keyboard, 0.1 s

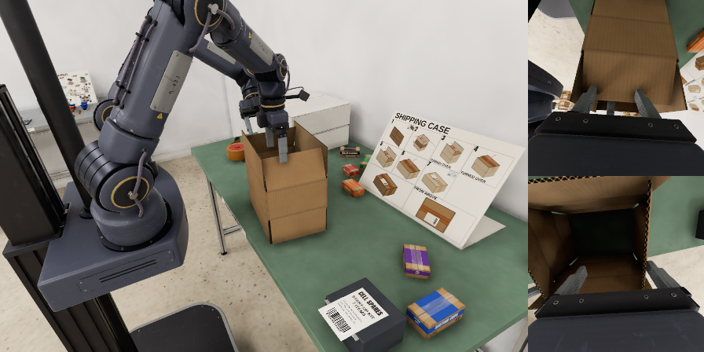R 4 351 796, 0 100 -1, 28 -1 -96, 110. L -35 356 959, 19 71 -68, 96 0 27, 70. Base. Camera 621, -4 48 88, 100 9 0

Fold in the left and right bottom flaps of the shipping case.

R> a2 f6 w8 L> d3 f7 s9
